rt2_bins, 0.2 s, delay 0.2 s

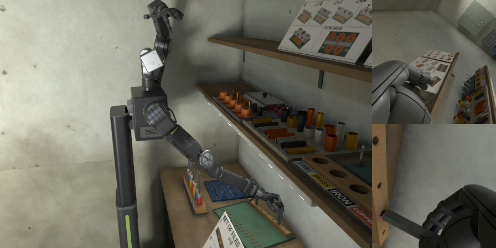R 633 -369 900, 16 -88 -45, 98 20 -4, 6, tips 13 27 104, 19 46 105, 7 45 105, -8 34 51, -18 33 45. L 181 -83 1789, 30 -53 -80, -18 79 -59, 81, tips 13 10 103, 18 -89 104, 3 -90 105, -11 -90 102, -24 -88 86. Base. Camera -71 -1580 1816, 19 93 -32, 98 -20 -2

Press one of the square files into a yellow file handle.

0 126 131 144 127 128 130 255 128 128 128 128 128 128 128 128 128 128 128 127 128 128 128 128 128 128 128 128 128 0 128 128 128 128 128 128 128 128 128 128 128 128 128 128 128 128 128 128
